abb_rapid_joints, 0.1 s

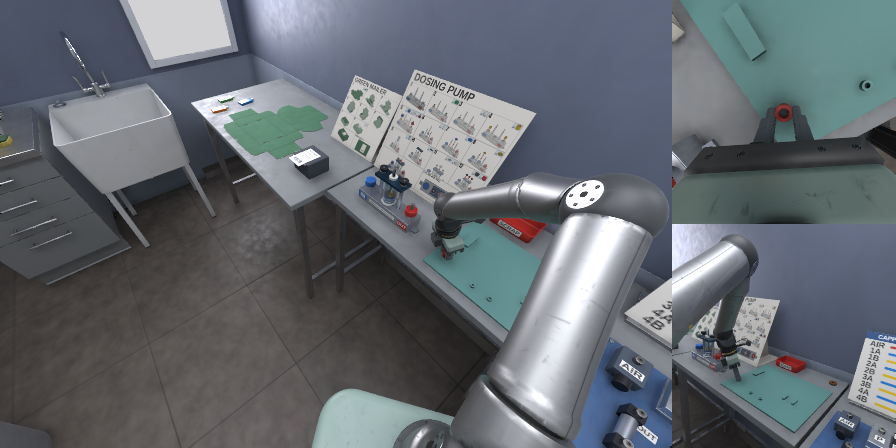R joints 25 52 36 99 -64 48 113, 602 -48 20, 11 -25 -96, -91 -42 0, 24. Torso joints 576. Base. Camera 9 169 729, 65 17 -74, 25 -97 0
MoveAbsJ [24.8,52.1,35.6,99.0,-63.8,47.5,112.8], vmax, fine, tool0;
g_MoveTo 23.6;
Set_torso [576.4];
Set_base [0.0,0.0,0.0];

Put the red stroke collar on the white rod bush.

MoveAbsJ [25.3,50.5,36.4,99.0,-62.1,48.6,111.2], vmax, fine, tool0;
g_MoveTo 19.5;
